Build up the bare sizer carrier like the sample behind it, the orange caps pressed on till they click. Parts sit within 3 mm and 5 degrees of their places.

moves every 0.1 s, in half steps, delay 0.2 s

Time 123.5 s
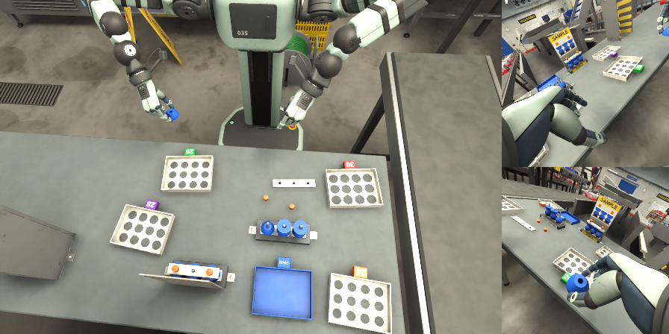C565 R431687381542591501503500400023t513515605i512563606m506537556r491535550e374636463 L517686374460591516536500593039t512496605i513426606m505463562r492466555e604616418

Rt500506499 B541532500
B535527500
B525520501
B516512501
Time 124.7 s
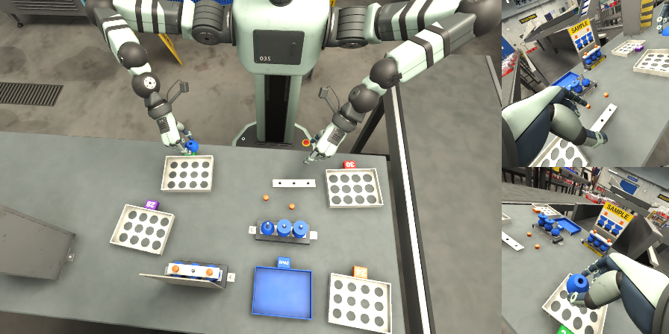C565 R446686357542591501503500400023t513515605i512563606m506537556r491535550e388636440 L532686350460590515536500593039t512496605i513426606m505463562r492466555e619616395

Rt499506499i501494499
hold
Lt500501500i500498500
R508494497501502494500 L500494496499502506500t500505500i500494500
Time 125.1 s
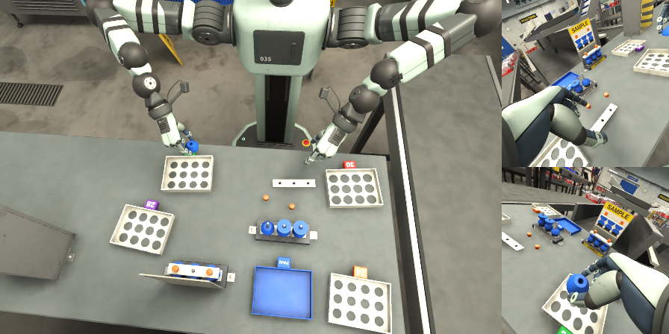C565 R446686357542591501503500400023t512515605i513563606m506537556r491535550e388637440 L532686350460591515536500593039t512496605i513426606m505463562r492466555e619616395

R517484490502504486500e501498490 L497486492498504514500t500508500i500492500
R528476483503506475500e500504484 L495478487499504524500
R536470478507508467500e502502480 L490472481497506532500
R540466478506510465500 L488470477496508535500
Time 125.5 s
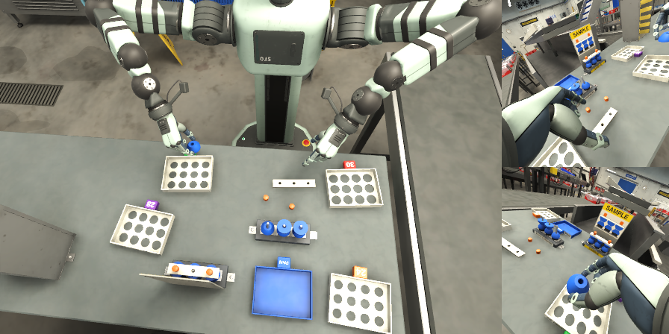C565 R451683354554584502500502400023t512515605i513563606m506537556r491535550e388637438 L531683348450585516538506592051t512504605i512418606m505463562r492466555e622620396

R540466476506510465500 L488470477496508537500
R540466476506510463500t502507499r500501500 L488468477496506537500
R540468478506510463500t502506499i500495499 L488468477496506537500
R540466478506510463500t502507499i501494499 L486468477494508537500
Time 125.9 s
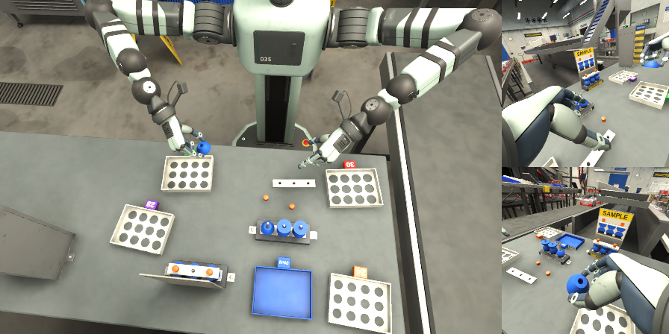C565 R459676349572570501495508400023t512515605i513563606m506537556r491535550e389635434 L528677343432572516540517590052t512505605i512417606m505463562r492466555e627629397

R540468476506510463500t501508499i501492499m500500499r500500499 L488470477496508537500
R540468476506510463500t501509498i501491498m500500498r500500498 L488470477496508537500
R540468476506510463500t500508499i500492499 L486470477496506537500
R540468478506510463500t500507499i500493499 L486470477496506537500
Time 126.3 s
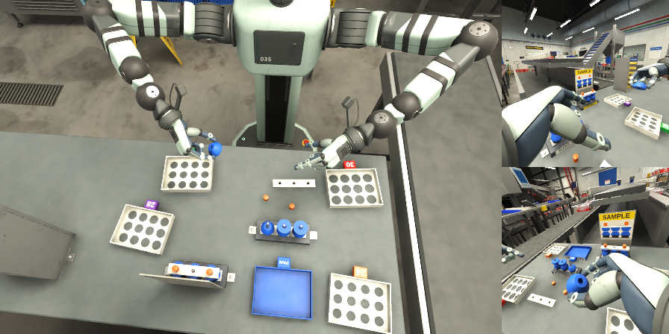C565 R469668343589545498490516402022t513515604i513562605m506537555r491535549e390634429 L524669337415549519538532586052t512505605i512417606m505463562r492466555e627635393

R542466477506510463500t500505499i500495499m500500501r500500501 L486470477496508537500
R542468477506510463500 L486470477496508537500
R542468477506510463500m500500502 L484470478496506537500
R542468477506510463500 L483470476496506537500
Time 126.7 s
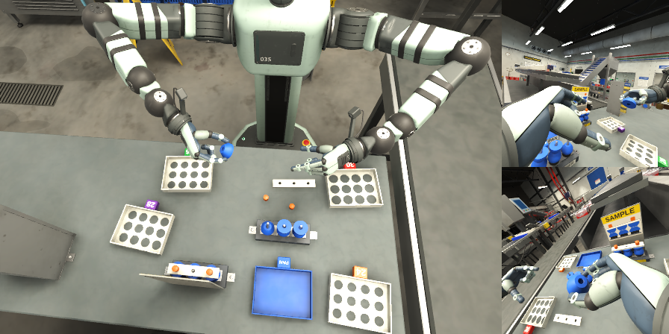C565 R478660337598520493488524404023t512515604i512563605m506537555r491535549e392633423 L520662332406526523533544583052t512505605i512417606m505463562r492466555e623641386

R542468477506510463500 L484468478496508537500
R542468477506510463500 L484468478496508537500
R542468479506510463500 L484470478496508537500
R544468479506510465500 L482470478496506537500
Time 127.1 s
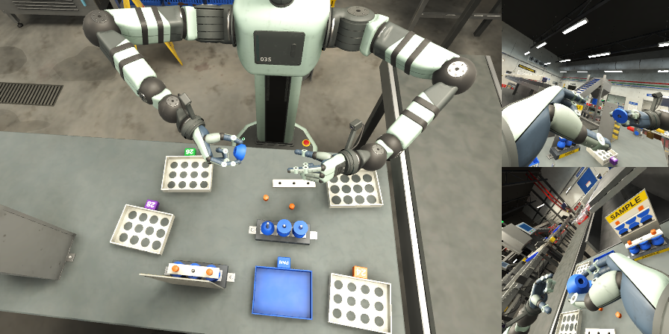C565 R486653332599494486489532406023t512515604i512563605m506537556r491535549e396633414 L517655326404502528525554580052t512505605i512417606m505463562r492466555e616648377

R544468479506510465500 L482470478496506537500
R544468479506510463500 L482470480496506537500
R542470479506508465500 L482470480496508535500
R535476484505506471500 L486476483497506528500
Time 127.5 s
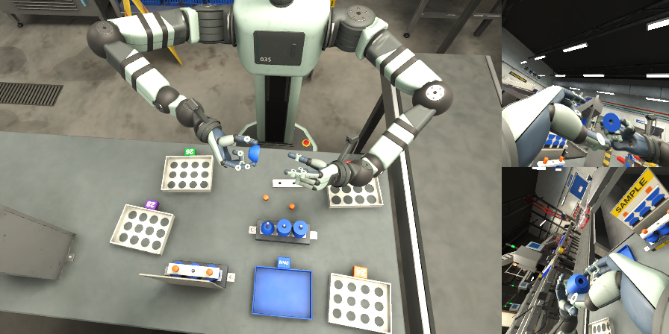C565 R495646326593469478491539408023t512515604i512563605m506537556r491535549e401633404 L513648321409477534513562577052t512505605i512417606m505463562r492466555e604659369

R521484492504506481500 L493486491498502518500
R512490499 L496492500
L498494504498500502500
hold
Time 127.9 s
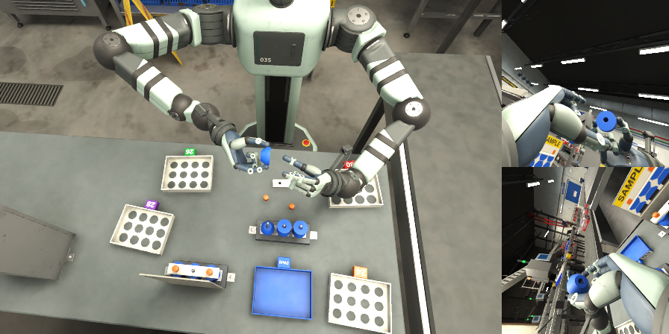C565 R499642324588460474493543410023t512515604i512563605m506537556r491535549e405634398 L512645319412468536508564576052t512505605i512417606m505463562r492466555e596665366

hold
hold
hold
hold
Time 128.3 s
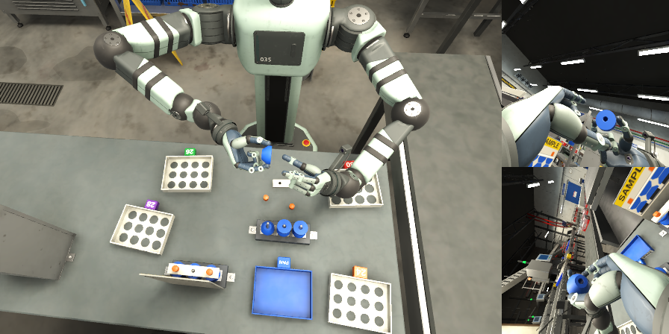C565 R499642324588460474493542410023t512515604i512563605m506537556r491535549e405634398 L512645319412468536508565576052t512505605i512417606m505463562r492466555e596665366

R498500504 L498498504
hold
hold
hold
L498498504500500502500t500499500i500501500
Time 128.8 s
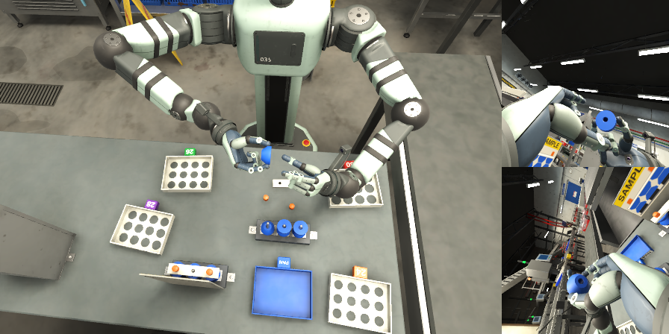C565 R499643324588460474493542410023t512515604i512563605m506537556r491535549e405634398 L511645319412468536508564576052t512505605i512417606m505463562r492466555e596665366

L487492511500502504500t500495500i500504500
L474484519500504504500t500492500i500507500
L464480522500504504500t500490500i500509500
L464482520t500490500i500510500
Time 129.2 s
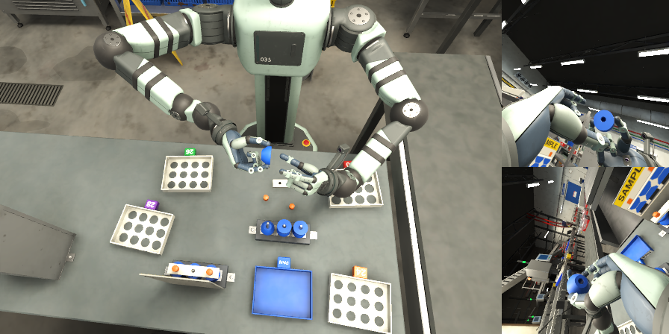C565 R499643324588460474493543410023t512515604i512563605m506537556r491535549e405634398 L509643321414466537507564576045t512500605i513422606m505463562r492466555e595665365

L475488515t500490500i500510500
L489494507t500491500i500510500
Lt500492500i500510500
Lt500492500i500510500
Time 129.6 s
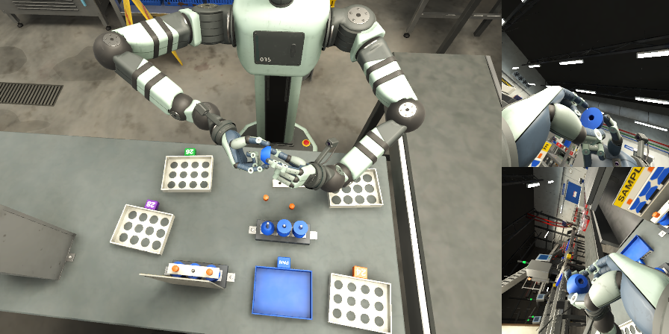C565 R499643324588460474493542410023t512515604i512563605m506537556r491535549e405634398 L503641323414465538507564576027t512488605i513434606m505463562r492466555e592664364

Lt500502499i500504499
L500498504t501498499i501507498
Lt501493498i501511497m500500497r500500498
Lt501489498i501512497
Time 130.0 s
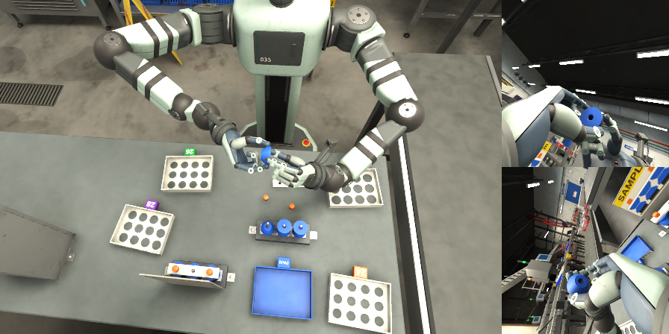C565 R499643324588460474493543410023t512515604i512563605m506537556r491535549e405634398 L503641323414465538507564576024t512488604i513439605m505463562r492466555e592663364

Rt501504500i501496500 Lt501490499r500500497
R498498502t500501500i500499500 L502500502t501489499i502512498m500500497
Rt500499500i500501500 Lr500500498
L502500502m500500497r500500498
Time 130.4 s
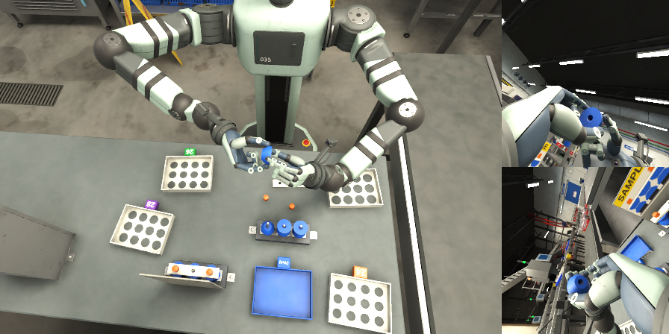C565 R499643324588460474493543410022t512515604i512563605m506537556r491535549e405634398 L503641323414465538507564576023t512487604i513440605m506463559r492466552e592663364

Rt500498500i500501500 Li501512497m500500497r500500498
Rt500498500i500501500
R498502504t500496500i500504500 L504498502m500500498r500500498
R483508508t500493500i500507500m500500502r500499502 L518504496
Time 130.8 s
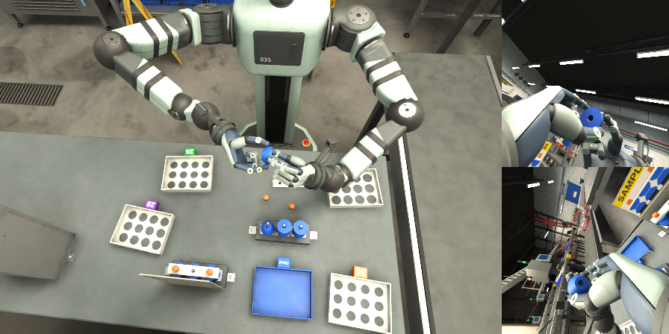C565 R499643324588460474493542410025t512513604i512565605m506537556r491535549e405634398 L503641323414465538507564576023t513488604i513441605m506463555r492466550e592664364

R467518512500500502500t500493500i500507500m500499504r500499504 L531512489500498498500m500499498r500499498
R459530514499498514500m500500504r500499504 L534526482502496486500
R462538516499498528500i501502500m500500504r500499504 L528534479503494475500
R473538513500498536500 L514534482505492467500
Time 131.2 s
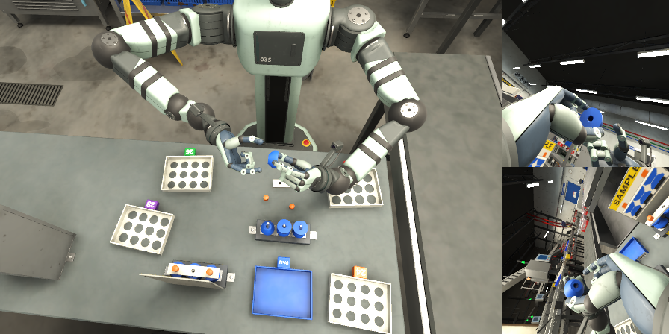C565 R492648326591466475491542410036t512506604i512572605m506537560r491534553e401636403 L509645320411470536510563577024t513488604i513441605m506462553r492465548e595664365

R485536510500496540500t501500500 L502532486506490465500r500499499
R490532505500496540500 L497530486506490463500
R490530505500498538500 L493530487504492463500
R492532505500498538500 L493528487504492463500
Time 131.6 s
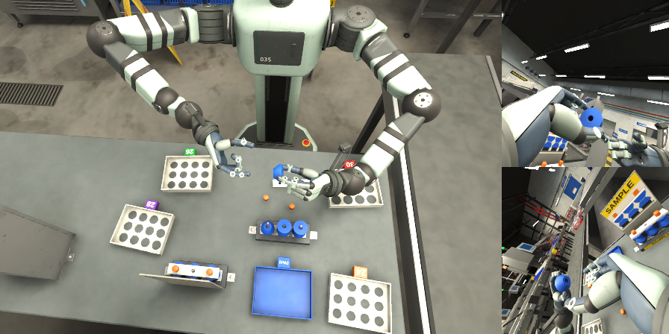C565 R489655328597489477483538409036t513506604i513572605m506537562r491533555e399632408 L509652316405489530519556580024t513488604i513441605m506462553r492465547e602656367

R492532505500496540500 L493530489506490463500
R492532505500496540500 L493528489506490463500
R495532507500498540500 L493528489504492463500
R495532507500498540500 L491528487504492463500
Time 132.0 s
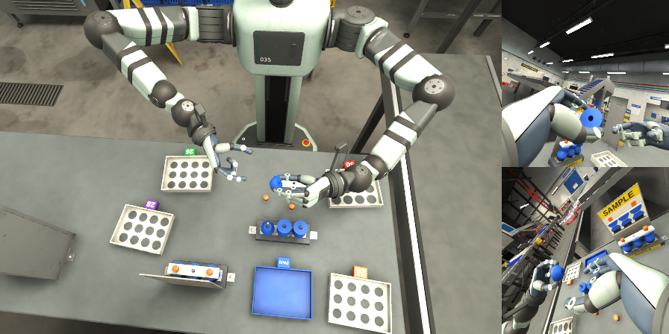C565 R487665328596520479474531409036t513506604i513572605m506537562r491533555e401626409 L507660312404517523528546584024t513488604i513441605m506462553r492464547e604646369

R495532507500498538500 L491530487506490463500
R493532507500498538500 L491530487506490463500
R495532507500496538500 L489528487504490463500
R496532504500496538500 L489528487504490463500
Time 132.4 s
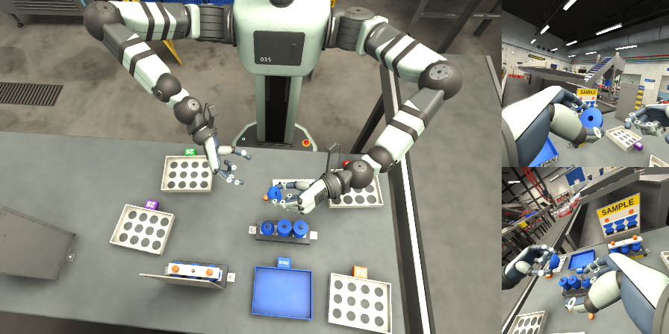C565 R485672329588544481468524408036t513506604i513572605m506537562r491533555e405619408 L505667309409538518533535588024t513488604i513441605m506462553r492464547e602636370

R494534505500498540500 L491530489506492463500
R495534507500498540500 L491530487506492463500
R497532506500496538500 L491528487506490463500
R497532506500496538500 L489528487504490463500
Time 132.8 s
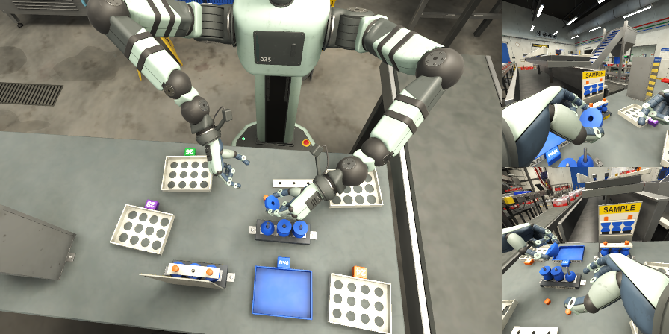C565 R484680330572567483465515408036t513506604i513572605m506537562r491533555e413612404 L503675306422560515535522591024t513488604i513441605m506462553r492464547e595627369

R497534506500498538500 L489530487504490463500
R497534506500498538500 L489530489504490465500
R499530506500498534500 L491530491506490465500
R500520504501498524500 L491532495506492465500
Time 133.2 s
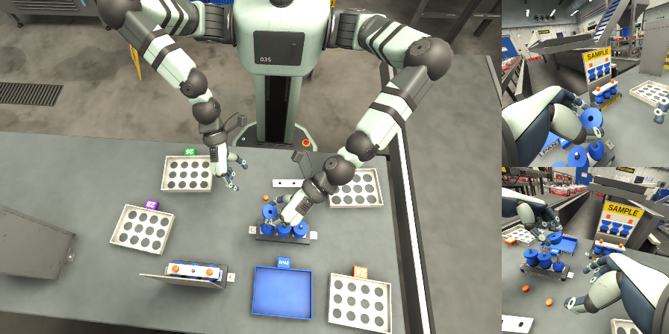C565 R482689331549586485464504407036t513506604i513572605m506537562r491533555e424606399 L501683302441580512531509595024t513488604i513441605m506462553r492464547e584620369

R500512504499500514500 L494530499505492467500
R498504504499500506500 L496520500502494478500
L496510502501498488500
R500498502
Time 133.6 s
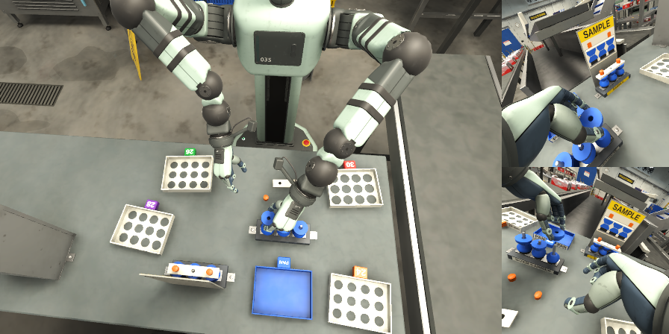C565 R481691331541590484465500406036t513506604i513572605m506537562r491533555e431604397 L501689301458590512527500596024t513488604i513441605m506462553r492464547e572616368

L502500502500500498500
hold
hold
L500500502
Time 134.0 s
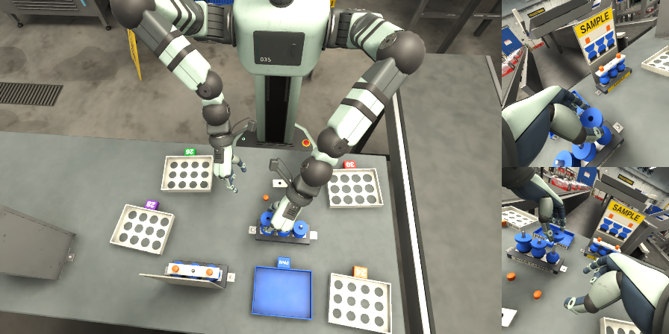C565 R481691331541590485465500406036t513506604i513572605m506537562r491533555e431604397 L501689301459590513528499596024t513488604i513441605m506462553r492464547e571616368

L500508502500500498500
L500518500501500494500
L502524500
L500528500
L500536502
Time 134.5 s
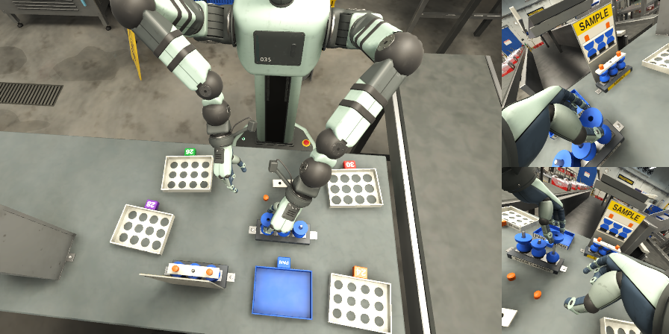C565 R481691331541590485465500406036t513506604i513572605m506537562r491533555e431604397 L501692301462591513527498596024t513488604i513441605m506462553r492464547e569617367

L502542504
L502536504
L500526502
L502514502
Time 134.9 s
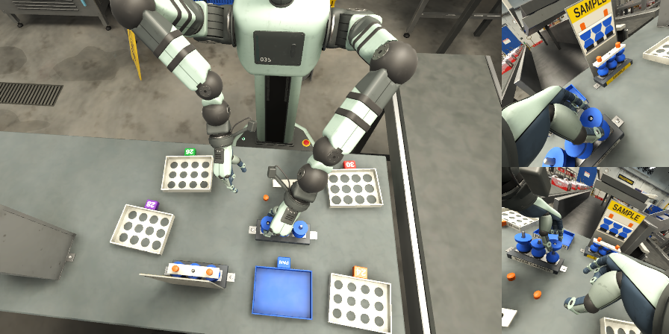C565 R481691331541590485465500406036t513506604i513572605m506537562r491533555e431604397 L501700301462591513527498596024t513488604i513441605m506462553r492464547e568622365

L502504504
hold
hold
Lr499499500
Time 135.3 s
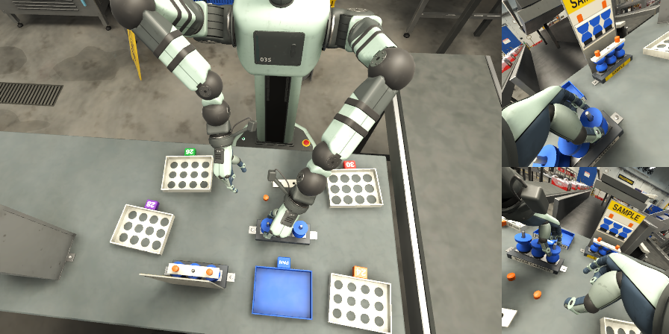C565 R481691331541590485465500406036t513506604i513572605m506537562r491533555e431604397 L501703301462591513527498596024t513488604i513441605m506462553r492464547e568623365

Lt500492500i500504500m500500501
Lt500503502i500491502m500501503r500500502
Lt500513501i500477500m500502506r500501504
L500500502t500519499i500474498m500500506r500501504
Lt500517498m500500505r500502506
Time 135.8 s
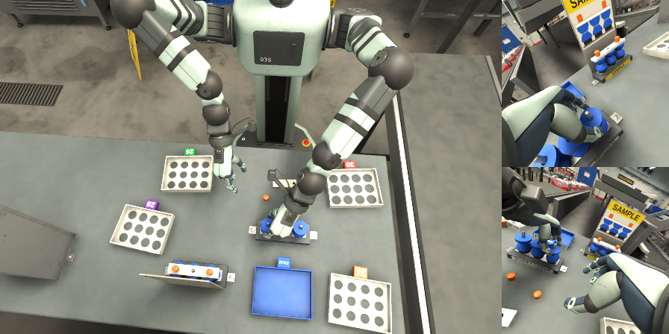C565 R481691331541590484465500406036t513506604i513572605m506537562r491533555e431604397 L501703301462591513527498596032t513492606i512431607m506463556r491464549e568623365

Lt500512498i501490498m500500504r500502505
hold
Li500499500
hold
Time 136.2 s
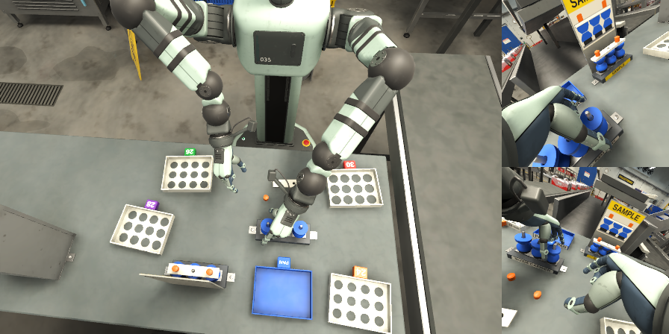C565 R481691331541590485465500406036t513506604i513572605m506537562r491533555e431604397 L501703301462591513527498596058t513508604i513412604m506463561r491466554e568623365

hold
L502494502t500494501i500502500
L502482502t500491499i500505501
L503464506t500489494i500508499
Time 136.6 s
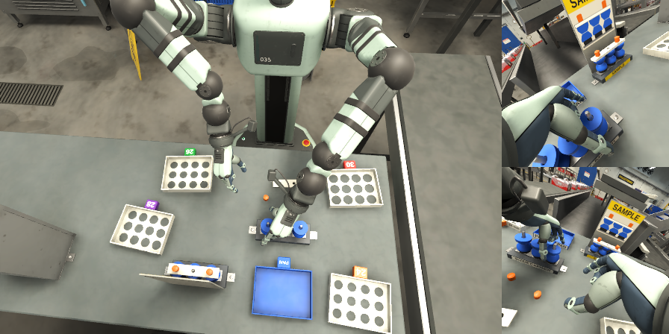C565 R481691331541590485465500406036t513506604i513572605m506537562r491533555e431604397 L501703301462591513527498596058t513509604i513412604m506463562r491467555e568623365

L510442519500496498500t500489490i500509495
L522432538500494498500t499496494
L537450562498490496500t499496494i500504494
L547478579497488494500i500504494
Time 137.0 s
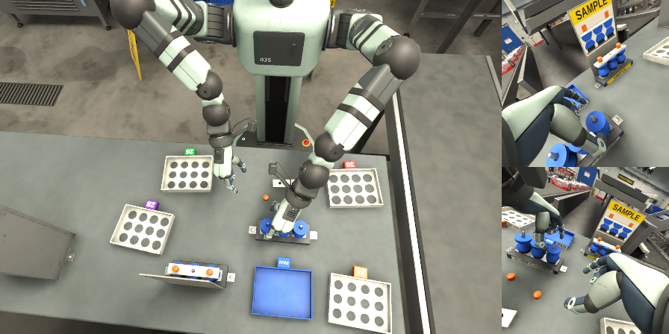C565 R481691331541590485465500406036t513506604i513572605m506537562r491533555e431604397 L503692304462592512525498597039t513495596i513424601m506463562r491467555e571614369

L551510585499488492500t500498499i500503497
L549534581499488492500t500496499i500503500
L546548577499488492500t500500499i500501498
L544554576497488492500t500499500i500502499
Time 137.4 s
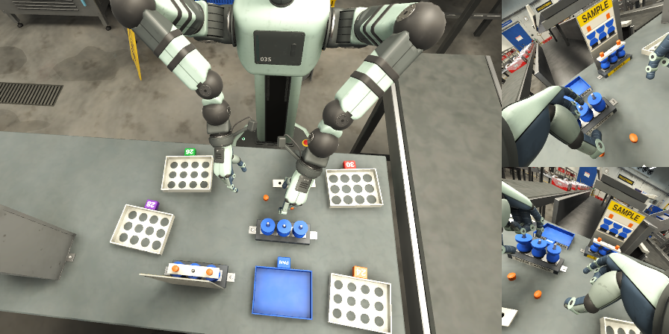C565 R482691331541590484465500406036t513506604i513572605m506537562r491533555e431604397 L513693321466594507516498599034t513493594i513427596m506463562r491467555e579605377

L542556574497488492500t500497501i500504499m500500499r500499499
L539558568499488494500t500501500i500500499m500500501r500500501
L528562551499488494500r500500501
L518560532499490494500
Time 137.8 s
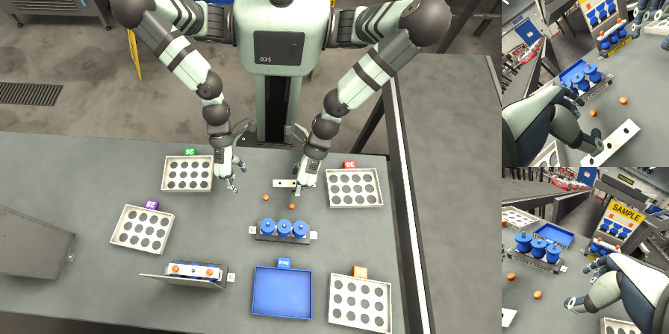C565 R481691331541590485465500406036t513506604i513572605m506537562r491533555e431604397 L522705336470595503507499600031t513491594i513431595m506463562r491466555e579605377

L505542513
L502520504500498498500
hold
L500500504
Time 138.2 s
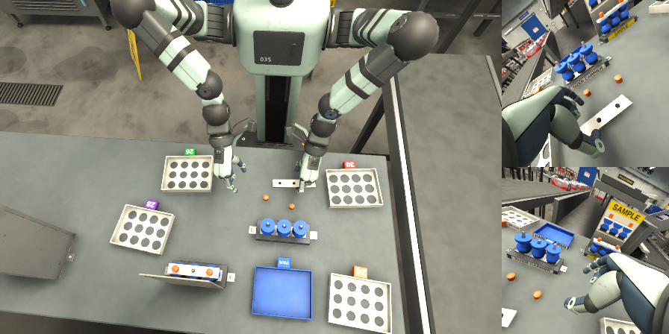C565 R481691331541590485465500406036t513506604i513572605m506537562r491533555e431604397 L524715340472596501502500600034t513493593i513429594m505463563r491466556e575610373

hold
hold
L500502500t500498498i500501497
L498510500t500494497i500504497
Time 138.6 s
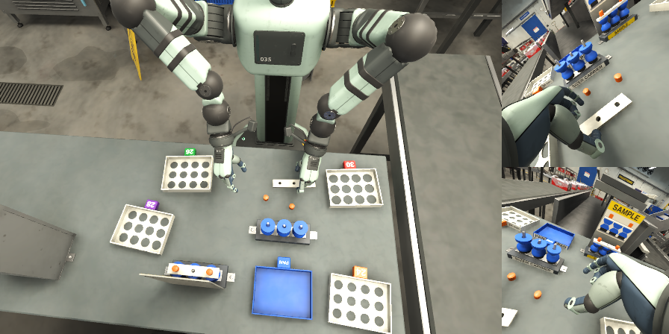C565 R481691331541590484465500406036t513506604i513572605m506537562r491533555e431604397 L524715340473596501502500600034t513493593i513429594m505463563r491466556e574610373

L494520503i500504498
L490530503i500504500
L490534503498500500500t501496500i501505500
L492526503t500498500i500502500m500500499r500500499
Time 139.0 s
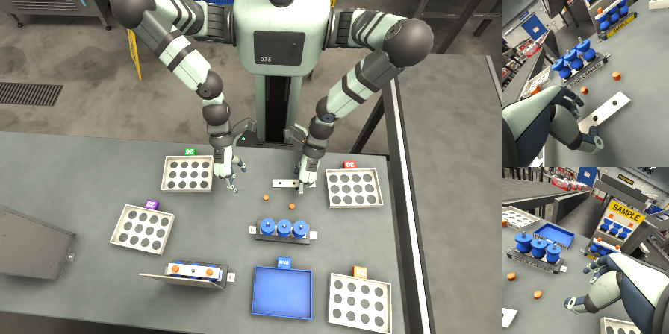C565 R482691331541590485465500406036t513506604i513572605m506537562r491533555e431604397 L523719340472596501502499600026t513487590i513433591m505463563r491466556e572613370

L496516500t501500500i500501500r501500500
L498508502t500501500i500501500
Lt500499500i500504499r500500499
L498500502t500499500i500501500m500500501r499500500
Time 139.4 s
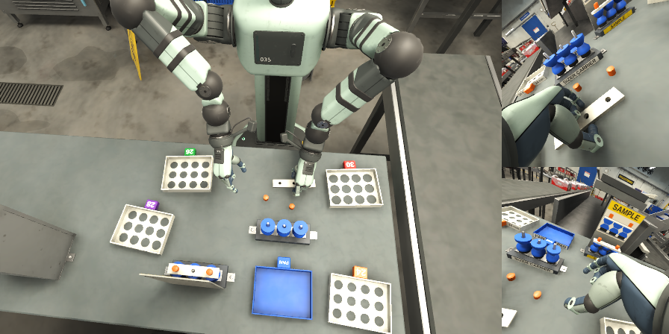C565 R481691331541590485465500406036t513506604i513572605m506537562r491533555e431604397 L522723340472596500502500600024t513486590i513436591m506463562r492466556e570617368

Li500501500
L500500502t501499500i500499500r500500501
Li500499500
Rt500503500i500497500 Lt500499500i500502500
Rt500506500i500494500 L500500502t500496500i501506500
L498500502t500493500i501509500
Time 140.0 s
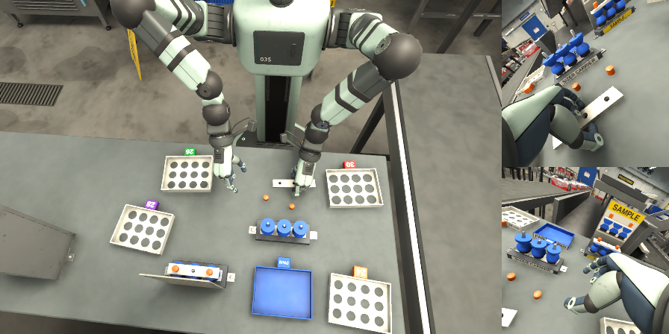C565 R481691331541590485465500406035t513506604i513572605m506537562r491533555e431604397 L522723340472596500502500600021t514484590i514437591m505463563r492466556e569617368

Rt500505500i500495500 L500500502t500490500i501510500
Rt500504500i500495500 Lt500490500i500504500
Rt500504500 Lt500502500i500500499m500500499r500500499
Rt500501500i500499500 L502498502t500500499i501503498m500500498r500500498
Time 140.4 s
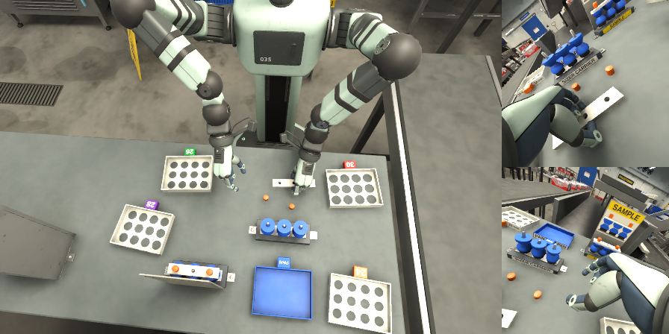C565 R481691331541590484465500406026t513513604i513565605m506537562r491533555e431604397 L522723340472596500502500600012t514479591i514444592m506463563r492466556e569617368

Rt500505499i500494499m500500499r500500499 L502484500t500498498i501506497m500500497r500500497
Rt499500500i500499500m500500501r500500501 L500464496m500500497
Rt500501500i500498500 L494440481m500500497r500500498
Ri500502501 L488424463500502500500t500499499i501504499m500500497r500500498
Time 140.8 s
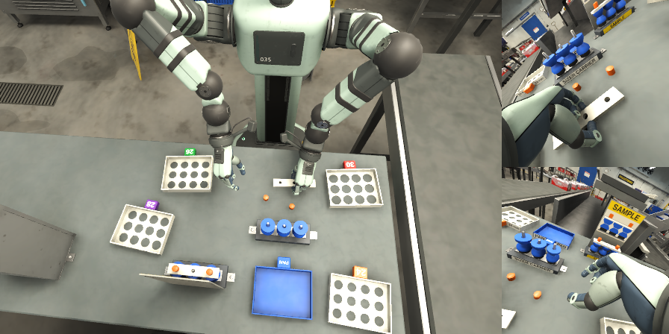C565 R481691331541590485465500406020t513516604i513561605m506537561r491533555e431604397 L522721340472596501502500600013t514479590i515445591m506463560r492466554e570614369

L484422443500504500500r500500498
R504502502 L482426429500504500500m500500498r500499498
R516512498 L482430425500504500500
R532528499 L480434424500506500500
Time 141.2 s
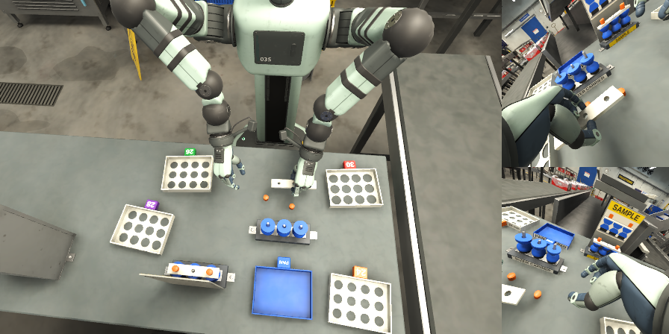C565 R482691331541590484465500406021t513516604i513562606m506537563r491533556e431604397 L519705328473596501504500600013t514479590i515445591m506463557r492466551e573606376

R554548498 L477446418500506500500
R566564497502500502500 L477466414498506500500
R558574496 L479492416498504500500
R538572498 L485510431500504500500
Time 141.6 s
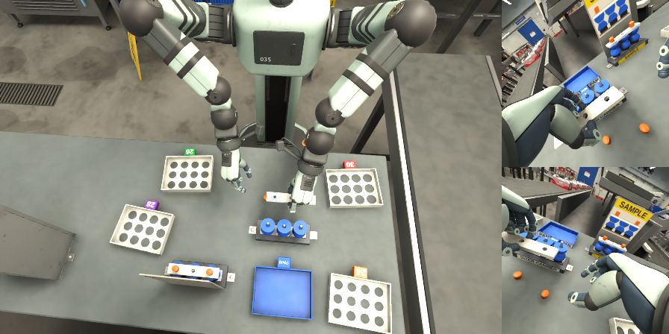C565 R490699331540590485465500406021t513516604i513562606m506537563r491533556e442608388 L514694313473596502508500600013t514479590i515445591m506463556r492465550e570606375

R516550502 L490512459
R502522504 L492506485
R499506506 L498498498
hold
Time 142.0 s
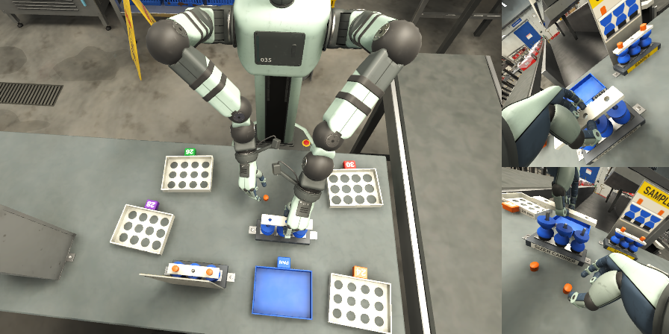C565 R496712330540591486465501406021t513516604i513562606m506537563r491533556e448615381 L512696300473596503510499599013t514479590i515445591m506463556r492465550e566612371

hold
hold
R500500500t500501500i500496499 L500502502
R504508500t500504500 L496508504500498496500
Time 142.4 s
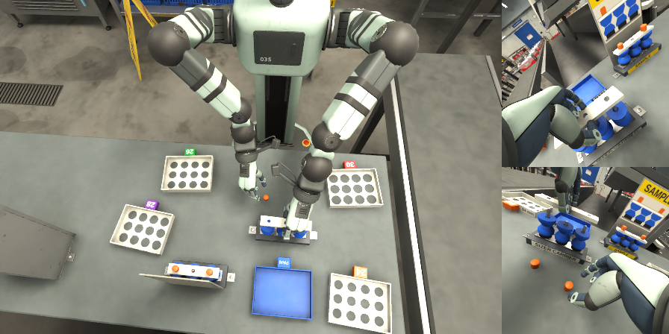C565 R496712330540591485465500406021t513516604i513562606m506537563r491533556e448615381 L512695300473596503510500599013t514479590i515445591m506463556r492465550e566612370

R510518499 L495516509499498494500
R512528497i500497500m500500499r500500499 L497520506
R514530497t500500501i500500501 L500522504
R512522497t499500500i499500500 L502522502
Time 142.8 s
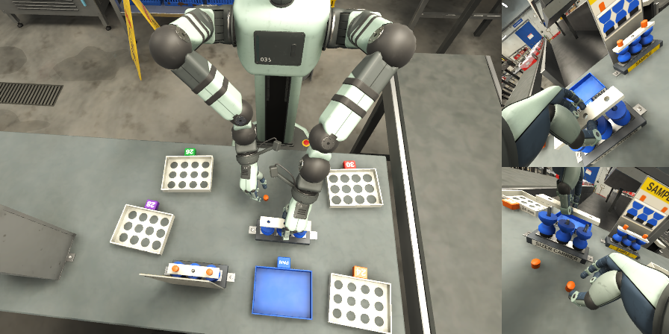C565 R498715329540591485465501406016t513519604i513559605m506537563r491533556e451618379 L511698301475597503509500600013t514479590i515445591m506463556r492465550e564613370

R508512499498500498500t500506499i500495499 L500520502
R504506502t500502500i500499500m500500501r500500501 L500514502
R502502502i500501500
L500500504
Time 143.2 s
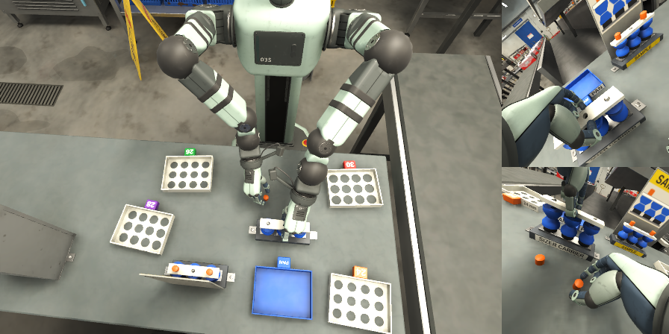C565 R500720328540590485465500407012t513522604i513556605m506537562r491533555e452621377 L511703300475597503509500600013t514479590i515445591m506463556r492465550e564616368

Rt500499500
hold
hold
R498500502t500502500i500499500 L500500502i500503500
